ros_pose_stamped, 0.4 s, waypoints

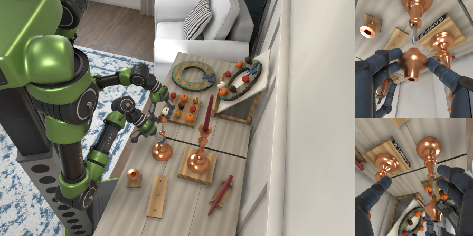R 346 -57 279, 31 14 -94, -63 77 -9, 69, tips 0 -44 145, 12 43 147, -12 43 147. L 403 45 283, 6 -42 -91, 99 14 0, 36, tips 0 27 145, 12 -26 146, -12 -27 146. Base. Camera 219 -777 1279, 19 62 -76, 97 -24 5
right_pose: {position: {x: 0.3456, y: -0.0571, z: 0.2791}, orientation: {x: -0.335, y: 0.926, z: 0.012, w: 0.174}}
right_gripper: {position: 0.0691}
right_thumb: {thumb_x: 0.0000, thumb_y: -0.0436, thumb_z: 0.1453}
right_index: {index_x: 0.0115, index_y: 0.0426, index_z: 0.1468}
right_middle: {middle_x: -0.0115, middle_y: 0.0426, middle_z: 0.1468}
left_pose: {position: {x: 0.4031, y: 0.0453, z: 0.2829}, orientation: {x: 0.641, y: 0.737, z: -0.143, w: 0.162}}
left_gripper: {position: 0.0358}
left_thumb: {thumb_x: 0.0000, thumb_y: 0.0266, thumb_z: 0.1446}
left_index: {index_x: 0.0115, index_y: -0.0256, index_z: 0.1461}
left_middle: {middle_x: -0.0115, middle_y: -0.0271, middle_z: 0.1465}
base: {forward: 0.0000, left: 0.0000, turn_left: 0.000}

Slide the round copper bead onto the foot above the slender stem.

right_pose: {position: {x: 0.2640, y: -0.0222, z: 0.1256}, orientation: {x: -0.400, y: 0.912, z: -0.073, w: 0.056}}
right_gripper: {position: 0.0695}
right_thumb: {thumb_x: 0.0000, thumb_y: -0.0433, thumb_z: 0.1453}
right_index: {index_x: 0.0115, index_y: 0.0429, index_z: 0.1468}
right_middle: {middle_x: -0.0115, middle_y: 0.0429, middle_z: 0.1468}
left_pose: {position: {x: 0.4032, y: 0.0455, z: 0.2830}, orientation: {x: 0.641, y: 0.737, z: -0.143, w: 0.162}}
left_gripper: {position: 0.0212}
left_thumb: {thumb_x: 0.0000, thumb_y: 0.0148, thumb_z: 0.1416}
left_index: {index_x: 0.0115, index_y: -0.0169, index_z: 0.1441}
left_middle: {middle_x: -0.0115, middle_y: -0.0163, middle_z: 0.1436}
base: {forward: -0.0001, left: -0.0002, turn_left: 0.000}
